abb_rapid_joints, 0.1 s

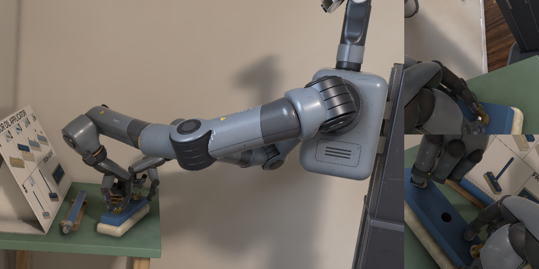R joints 29 22 -47 102 14 -73 40, 565 -3 66, -1 1 -100, 94 33 0, 22, tips 17 20 123, 26 73 125, 6 44 75, -13 40 67. L joints 58 29 -46 58 96 -99 -101, 584 125 73, 0 0 -100, 72 70 0, 3, tips 18 -33 123, 25 -61 124, 6 -44 64, -13 -41 57. Torso joints 678. Base. Camera 93 1247 527, 23 -95 -19, -96 -26 11
T_ROB_R: MoveAbsJ [28.6,22.3,-47.2,101.8,14.1,-72.8,40.2], vmax, fine, tool0;
T_ROB_R: g_MoveTo 21.6;
T_ROB_R: Set_thumb [16.7,20.2,123.3];
T_ROB_R: Set_index [25.9,72.7,124.8];
T_ROB_R: Set_middle [5.6,43.9,74.8];
T_ROB_R: Set_ring [-13.1,40.4,66.7];
T_ROB_L: MoveAbsJ [58.1,29.5,-46.2,58.5,95.8,-99.3,-101.4], vmax, fine, tool0;
T_ROB_L: g_MoveTo 3.2;
T_ROB_L: Set_thumb [17.7,-32.7,123.1];
T_ROB_L: Set_index [24.7,-60.6,124.4];
T_ROB_L: Set_middle [5.6,-44.2,64.5];
T_ROB_L: Set_ring [-13.4,-41.3,57.3];
Set_torso [677.5];
Set_base [0.0,0.0,0.0];

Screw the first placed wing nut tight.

T_ROB_R: MoveAbsJ [28.9,21.9,-47.8,100.1,14.8,-73.1,39.8], vmax, fine, tool0;
T_ROB_R: g_MoveTo 23.1;
T_ROB_R: Set_thumb [16.6,20.2,123.3];
T_ROB_R: Set_index [25.9,76.0,126.3];
T_ROB_R: Set_middle [5.6,43.9,74.6];
T_ROB_R: Set_ring [-13.2,40.4,66.8];
T_ROB_L: MoveAbsJ [59.3,28.2,-46.9,56.0,95.4,-101.0,-104.9], vmax, fine, tool0;
T_ROB_L: g_MoveTo 0.0;
T_ROB_L: Set_thumb [15.7,-36.7,121.6];
T_ROB_L: Set_index [24.7,-56.6,122.9];
T_ROB_L: Set_middle [5.6,-44.6,63.9];
T_ROB_L: Set_ring [-13.4,-42.3,57.1];
Set_base [0.1,0.0,0.0];
